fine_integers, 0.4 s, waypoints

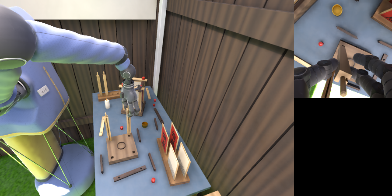R 664 -121 1032, 0 0 -100, 61 -80 0, 21, tips 0 -20 178, 15 29 178, -15 17 179. Base. Camera 735 -776 1626, 4 80 -60, 100 -1 5
66443,-12079,103219,-29758,-10047,-38,2052,0,-2019,17754,1517,2912,17800,-1517,1654,17922,0,0,0

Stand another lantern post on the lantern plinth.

66351,-12085,102871,-29704,-10730,-243,612,0,-1560,17509,1517,2830,17802,-1517,715,17595,-16,69,-9
